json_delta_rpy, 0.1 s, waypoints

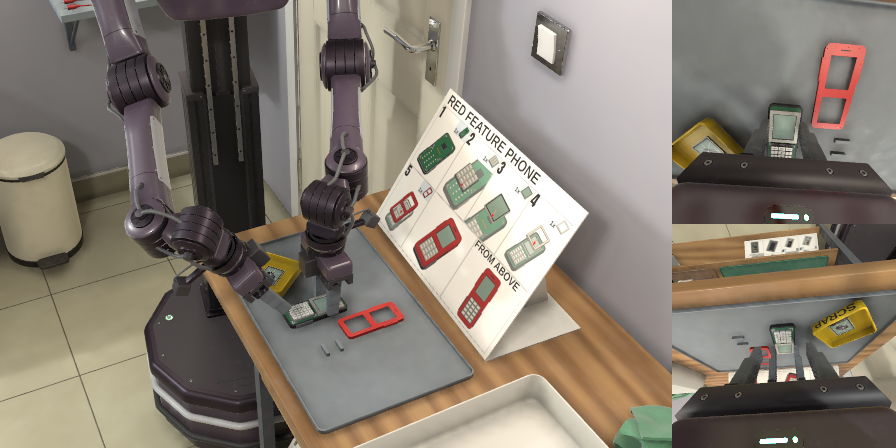R 568 -28 76, -10 57 -82, -98 -18 0, 63. L 553 67 25, 0 0 -100, 98 18 0, 41. Camera 1655 -235 1083, -76 22 -61, 27 96 0

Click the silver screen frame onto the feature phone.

{"right": {"position": {"x": -0.5, "y": 0.0, "z": -0.2}, "rotation": {"roll": -0.8, "pitch": -0.2, "yaw": -0.5}}, "left": {"position": {"x": -0.1, "y": -0.1, "z": 1.8}, "rotation": {"roll": 0.1, "pitch": -0.1, "yaw": 0.0}, "grip": 0.28}}
